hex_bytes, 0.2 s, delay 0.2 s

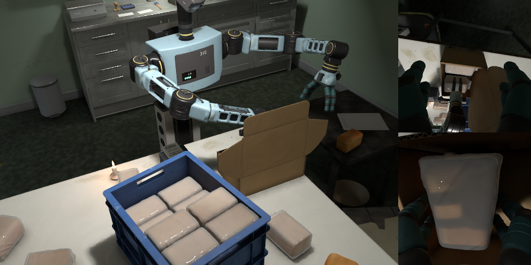R 123 997 1191, -31 94 -13, 87 34 37, 90, tips 18 -55 132, 19 51 132, -19 51 132, -19 -53 132. L 444 800 1345, -28 94 -19, 55 0 -83, 112, tips 18 66 131, 19 -66 131, -19 -66 131, -19 66 131. Base. Camera 1064, -3 57 82, 100 6 0

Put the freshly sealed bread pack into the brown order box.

8038097738008008003478008008008008008008008008008007F07F07A275D83D7F189F7E8000800800800800800800800800800800800800800800800
